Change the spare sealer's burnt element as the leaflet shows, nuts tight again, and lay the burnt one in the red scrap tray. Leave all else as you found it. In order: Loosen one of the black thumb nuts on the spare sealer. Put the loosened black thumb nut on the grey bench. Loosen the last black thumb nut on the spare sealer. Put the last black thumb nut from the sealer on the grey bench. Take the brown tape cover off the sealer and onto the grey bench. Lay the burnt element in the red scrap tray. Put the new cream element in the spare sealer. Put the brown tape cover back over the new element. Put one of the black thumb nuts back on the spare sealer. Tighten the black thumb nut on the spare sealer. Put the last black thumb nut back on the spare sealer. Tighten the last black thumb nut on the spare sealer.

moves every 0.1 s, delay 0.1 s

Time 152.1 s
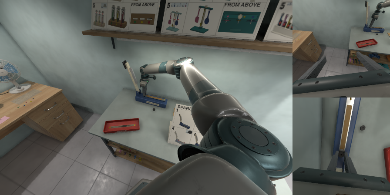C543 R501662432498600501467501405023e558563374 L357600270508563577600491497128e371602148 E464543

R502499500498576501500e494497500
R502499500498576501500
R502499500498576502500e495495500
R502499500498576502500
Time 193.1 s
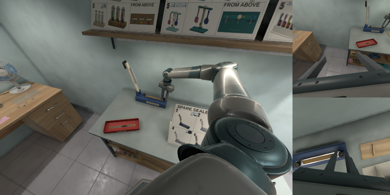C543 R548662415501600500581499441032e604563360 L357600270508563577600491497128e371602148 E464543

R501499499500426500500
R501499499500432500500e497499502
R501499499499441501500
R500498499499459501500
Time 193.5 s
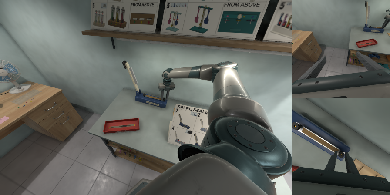C543 R548662415501600500598499519032e604563360 L357600270508563577600491497128e371602148 E464543

hold
hold
R501499499501498500468
hold
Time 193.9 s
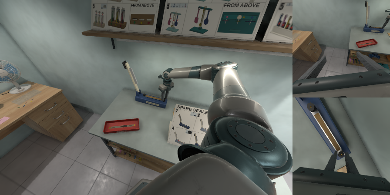C543 R547663415500600499586500552032e604563360 L357600270508563577600491497128e371602148 E464543

hold
R501499499500500500500
R501499499500503500500
R501499499500521500500
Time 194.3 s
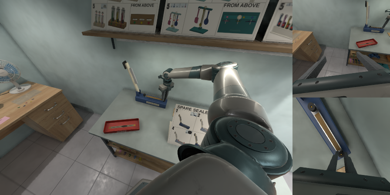C543 R548663415500600500585500552023e604563360 L357600270508563577600491497128e371602148 E464543

R501499499500544500500
R501499499500562500500
R501499499500571500500e496500503
R500499499500574499500
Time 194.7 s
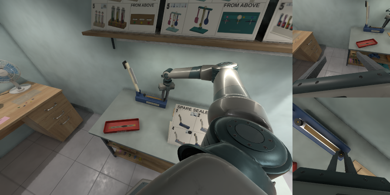C543 R548663415500600500600500509023e604563360 L357600270508563577600491497128e371602148 E464543

R500499499500575499500
R500499499500575500500
R500499499500575500500e497500502
R500499499500575499500
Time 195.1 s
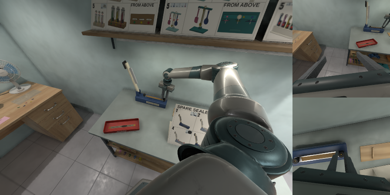C543 R548662415500600500574500432023e604563360 L357600270508563577600491497128e371602148 E464543

R500499499500575499500
R500499499500575500500
R500499500500575500500e498500501
R500499500500575500500
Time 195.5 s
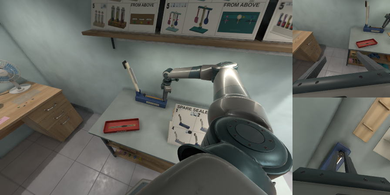C543 R548662415501600500499500400023e604563360 L357600270508563577600491497128e371602148 E464543

R500499500500575500500
R500499500501575500500e496499503
R500499500501575500500
R500499500501575500500
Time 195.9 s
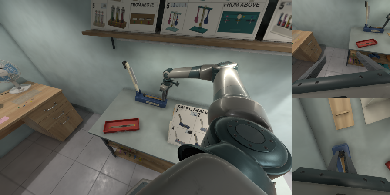C543 R548662415500600499425500433023e604563360 L357600270508563577600491497128e371602148 E464543

R500499501501575500500
R500499501501575500500
R500499501501575499500e498499501
R500499501501575499500
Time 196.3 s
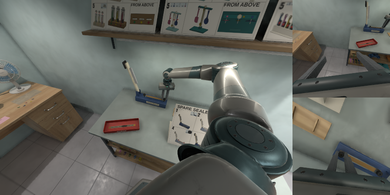C543 R547662415500600499400500500023e604563360 L357600270508563577600491497128e371602148 E464543

R501499501501575499500
R501499501500575499500
R501499500500574500500e498500501
R501499500500568500500
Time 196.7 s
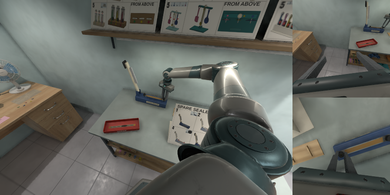C543 R547662415500600500441500581023e604563360 L357599270508563577600491497128e370601149 E464543

R501499500500559500500
R501499500500541500500
hold
hold
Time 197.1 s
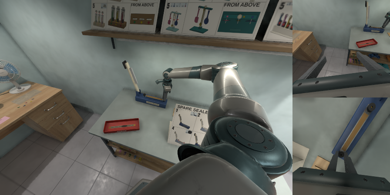C543 R547662415500600500498500600023e604563360 L357600270508563577600491497128e371602148 E464543

hold
hold
hold
R501499500500500500514
R501499500500500500509
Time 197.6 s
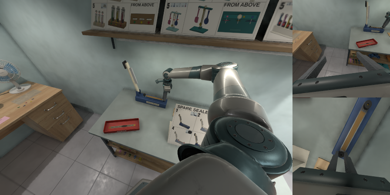C543 R547662415500600500503500600023e604563360 L357600270508563577600491497128e371602148 E464543

hold
hold
R501499499500489500500
R501499499500468500500e497498502
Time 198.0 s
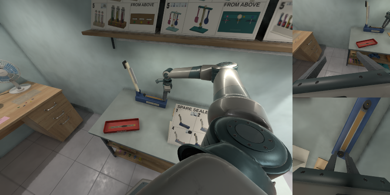C543 R548662415500600499502501600032e604563360 L357600270508563577600491497128e371602148 E464543

R501499499500446500500
R500499499500432500500
R500499499500427500500
R500499499500426500500e498499501
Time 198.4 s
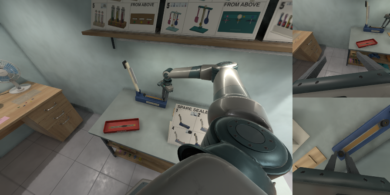C543 R548662415500600499458501591032e604563360 L357600270508563577600491497128e371602148 E464543

R500499499500425500500
R500499499500425500500
R500499499500425500500
R501499499500425500500e497499502
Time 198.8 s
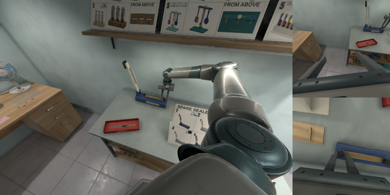C543 R547662415501600500402501520032e604563360 L357600270508563577600491497128e371602148 E464543

R501499499500425500500
R501499499499425500500
R500499499500425500500
R500499499500425500500e496500503
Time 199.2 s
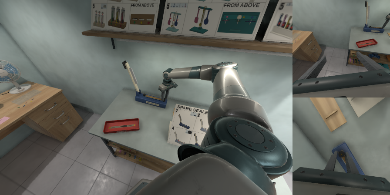C543 R548663415500600500420500441032e604563360 L357600270508563577600491497128e371602148 E464543

R500499499500425500500
R501499499500425500500
R500499499500425500500
R501499499500425500500
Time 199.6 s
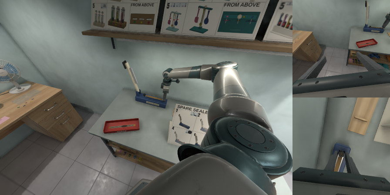C543 R547663415500600500480500402032e604563360 L357600270508563577600491497128e371602148 E464543

R500499499500425500500e497499502
R501499499500425500500
R500499499500425500500
R500498499500426500500
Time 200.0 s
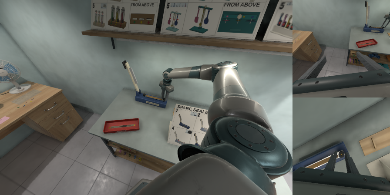C543 R547663415501600500559500419032e604563360 L357600270508563577600491497128e371602148 E464543

R501499499499426500500e498499501
R501499499499425500500
R500499500500428500500
R500499499500435500500
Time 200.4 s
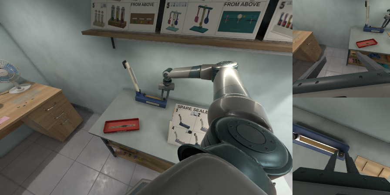C543 R548662415501600500600499499032e604562360 L357600270508563577600491497128e371601148 E464543

R500499499500450501500
R501499499500469500500
hold
hold
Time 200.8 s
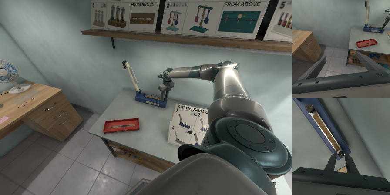C543 R548662415500600500587500549032e604563360 L357599270508563577600491497128e371601148 E464543

R500499499500499500468
hold
hold
hold
R501499499500511500500e497497502
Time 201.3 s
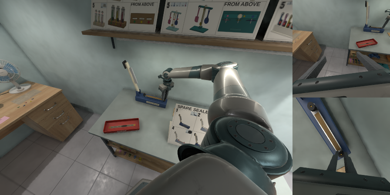C543 R548662415501600500585500552023e604563360 L357600270508563577600491497128e371601148 E464543

R500499499500532500500
R500499499500554500500
R500499499500568500500
R500499499500573500500e498500501
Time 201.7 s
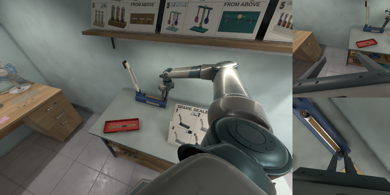C543 R548662415501600500596500528023e604563360 L357600270508563577600491497128e371602148 E464543

R500499499501574500500
R500499499501575500500
R500499499501575500500
R500499499500575500500e497499502
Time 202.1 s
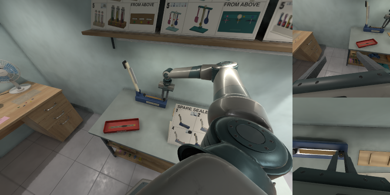C543 R548662415500600500586500449023e604563360 L357600270508563577600491497128e371602148 E464543

R500499499500575500500
R500499499500575500500
R500499500500575500500
R500499500500575500500
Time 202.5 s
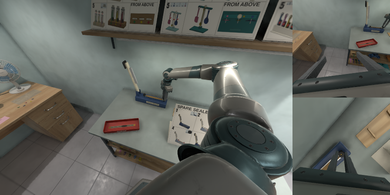C543 R548662415500600500520500402023e604563360 L357600270508563577600491497128e371602148 E464543

R500499500500575500500e498499501
R500499500501575499500
R500499500501575499500
R500499500501575499500
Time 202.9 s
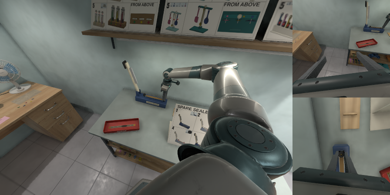C543 R548662415500600499441499419023e604563360 L357600270508563577600491497128e371602148 E464543

R500499500501575500500e497499502
R500499500501575500500
R500499500501575499500
R500499500501575499500
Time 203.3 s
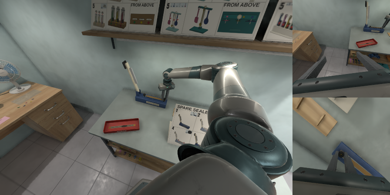C543 R548663415500600499401500489023e604563360 L357600270508563577600491497128e371602148 E464543

R500499500501575499500
R500499500500575500500e497500502
R501499500500575500500
R501499500500572500500
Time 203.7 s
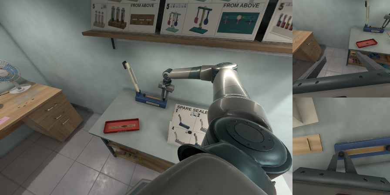C543 R547663415500600500425501567023e604564360 L357601270508563577600491497128e371602148 E464543

R501499500500565500500
R501499500500551500500
R501499500500531500500
hold
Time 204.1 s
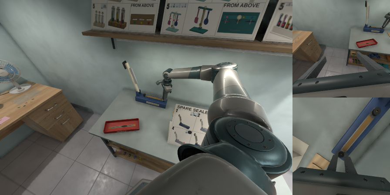C543 R547663415500600500490500599023e604564360 L357600270508563577600491497128e371602148 E464543

hold
hold
hold
hold
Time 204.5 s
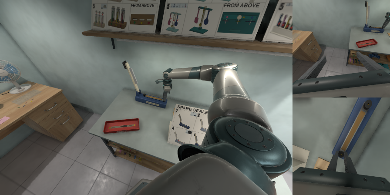C543 R548663415500600500503500600023e604564360 L357600270508563577600491497128e371602148 E464543

R501499500500500500514
R501499500500500500509
R500499499500499500500
R500499499500483500500e496497503
R500499499500461500500
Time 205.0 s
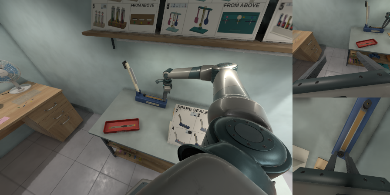C543 R548663415500600500503500600032e604564360 L357600270508563577600491497128e371602148 E464543

R500499499500441500500
R501499499500430500500
R501499499500426500500e497500502
R501499499500425500500
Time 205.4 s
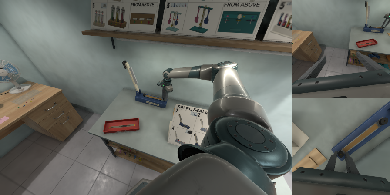C543 R547663415500600500453500588032e604563360 L357600270508563577600491497128e371602148 E464543

R500499499500425500500
R500499499500425500500
R501499499500425500500e497499502
R501499499500425500500
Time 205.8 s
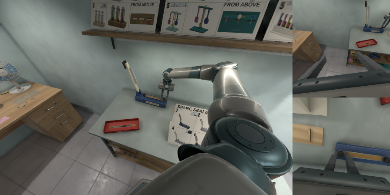C543 R547663415500600500403500524032e604563360 L357600270508563577600491497128e371602148 E464543

R501499499500425500500
R500499499500425500500
R500499499500425500500
R500499499500425500500e497499502
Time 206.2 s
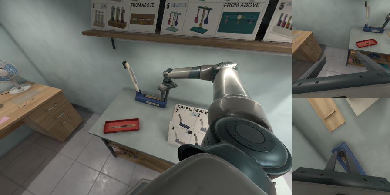C543 R548663415500600500417500444032e604563360 L357600270508563577600491497128e371602148 E464543

R501499499500425500500
R501499499500425500500
R500499499500425500500
R501499499500425500500e496500503
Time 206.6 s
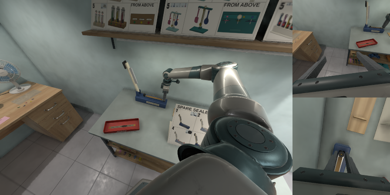C543 R548663415500600500486500401032e604563360 L357600270508563577600491497128e371602148 E464543

R500499499500425500500
R500499499500425500500
R500499499500426500500
R501499499500426500500e497500502
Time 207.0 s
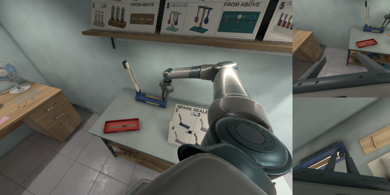C543 R547663415500600500564500423032e604563360 L357600270508563577600491497128e371602148 E464543

R501499499500425500500
R501498499500425500500
R500499499500430500500
R501499499500438500500
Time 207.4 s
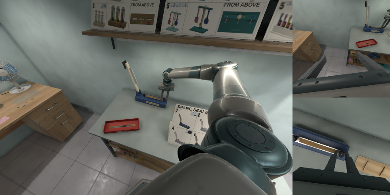C543 R548663415501600500600499495032e604563360 L357600270508563577600491497128e371602148 E464543

R500499499500456500500e497499502
R500499499500475500500
hold
R500499499500497500468
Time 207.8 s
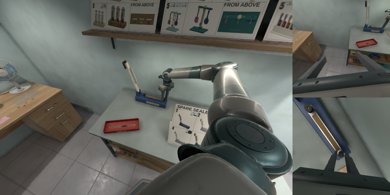C543 R548663415501600500587499550032e604563360 L357600270508563577600491497128e371602148 E464543

hold
hold
hold
hold
R501499499500517501500
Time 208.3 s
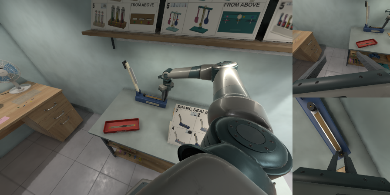C543 R547663415501600500585499552023e604563360 L357600270508563577600491497128e371602148 E464543

R501499499500539501500
R501499499500560500500
R500499499500570500500e499500500
R500499499500574500500
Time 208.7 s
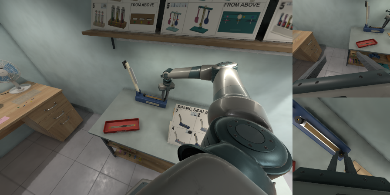C543 R548663415501600500599499513023e604563360 L357600270508563577600491497128e371602148 E464543

R500499499500574500500
R500499499501575500500e497499502
R500499499501575500500
R500499499501575500500
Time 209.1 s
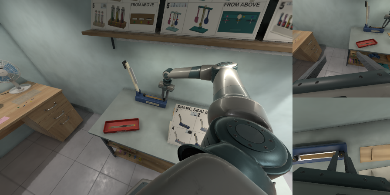C543 R548663415500600499583499444023e604563360 L357600270508563577600491497128e371602148 E464543

R500499499501575500500
R500499500501575500500e497500502
R500499500501575500500
R500499500501575500500
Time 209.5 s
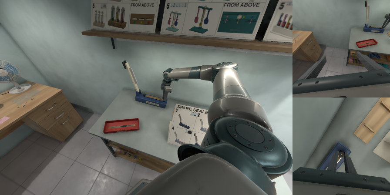C543 R548663415500600499503499400023e604564360 L357600270508563577600491497128e371602148 E464543

R500499500501575500500
R500499500501575500500e499500501
R500499500501575500500
R500499500500575499500
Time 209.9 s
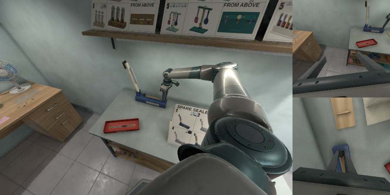C543 R548663415500600500428500430023e604563360 L357600270508563577600491497128e371602148 E464543

R500499500500575499500e496500502
R500499500500575499500
R500499500501575499500
R500499500501575499500e498499501
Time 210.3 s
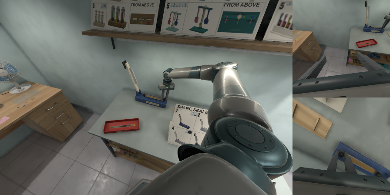C543 R548663415500600499400500506023e604563360 L357600270508563577600491497128e371602148 E464543

R500499500501575499500
R501499500501575499500
R501499500501575499500
R501499500500570500500e497499502
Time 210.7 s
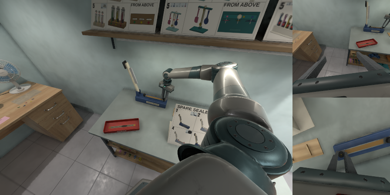C543 R547663415500600500438500578023e604563360 L357600270508563577600491497128e371602148 E464543

R501499500500562500500
R501499500500544500500
R501499500500526500500
hold
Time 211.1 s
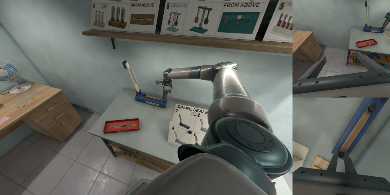C543 R548663415500600500497500600023e604563360 L357600270508563577600491497128e371602148 E464543

hold
hold
hold
hold
R501499500500499500515
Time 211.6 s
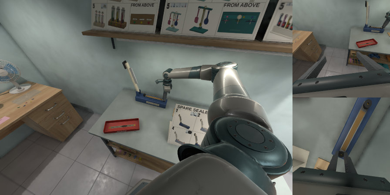C543 R547663415500600500503500600023e604563360 L357600270508563577600491497128e371602148 E464543

R501499500500499500509
hold
hold
R500499499500487500500
